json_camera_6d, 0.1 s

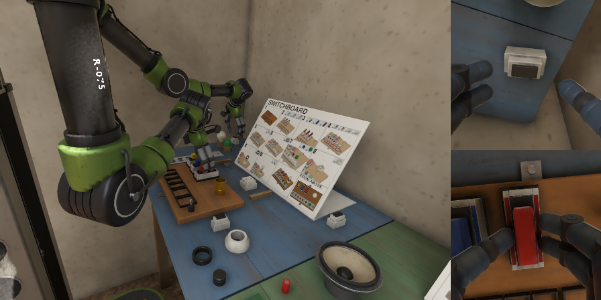R -67 56 793, 22 89 39, 44 27 -85, 18, tips 0 -18 144, 12 18 146, -12 18 147. L 48 -94 1192, 6 90 43, -63 -30 72, 57, tips 0 38 145, 12 -36 146, -12 -36 147. Base. Camera 1226, 3 -93 -36
{"right": {"position": [-0.067, 0.056, 0.793], "rotation": [0.869, -0.361, 0.338, 0.444, 0.268, -0.855], "gripper": 0.018, "thumb": [0.000, -0.018, 0.144], "index": [0.012, 0.018, 0.146], "middle": [-0.012, 0.018, 0.147]}, "left": {"position": [0.048, -0.094, 1.192], "rotation": [-0.775, 0.318, -0.546, -0.628, -0.302, 0.717], "gripper": 0.057, "thumb": [0.000, 0.038, 0.145], "index": [0.012, -0.036, 0.146], "middle": [-0.012, -0.036, 0.147]}, "base": [0.000, 0.000, 0.000]}

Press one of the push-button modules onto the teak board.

{"right": {"position": [-0.066, 0.052, 0.791], "rotation": [0.869, -0.361, 0.338, 0.444, 0.269, -0.855], "gripper": 0.019, "thumb": [0.000, -0.018, 0.144], "index": [0.012, 0.019, 0.146], "middle": [-0.012, 0.018, 0.147]}, "left": {"position": [0.048, -0.090, 1.193], "rotation": [-0.775, 0.318, -0.546, -0.628, -0.303, 0.717], "gripper": 0.057, "thumb": [0.000, 0.038, 0.145], "index": [0.012, -0.036, 0.146], "middle": [-0.012, -0.037, 0.147]}, "base": [0.000, 0.000, 0.000]}
